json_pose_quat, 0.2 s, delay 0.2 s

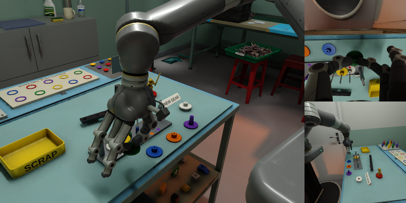R 443 206 88, -1 9 -100, -11 99 9, 8, tips 0 -18 157, 30 95 176, 0 14 159, -30 95 176. Base. Camera 34 471 493, 68 -55 -49, -62 -79 3
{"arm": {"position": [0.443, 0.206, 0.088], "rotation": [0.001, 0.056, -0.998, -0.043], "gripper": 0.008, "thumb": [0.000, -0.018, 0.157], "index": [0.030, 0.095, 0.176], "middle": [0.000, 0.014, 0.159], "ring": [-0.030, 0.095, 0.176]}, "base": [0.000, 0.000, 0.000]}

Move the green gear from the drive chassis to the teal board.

{"arm": {"position": [0.438, 0.209, 0.027], "rotation": [0.004, 0.087, -0.995, -0.042], "gripper": 0.000, "thumb": [0.000, -0.012, 0.155], "middle": [0.000, 0.005, 0.155]}}
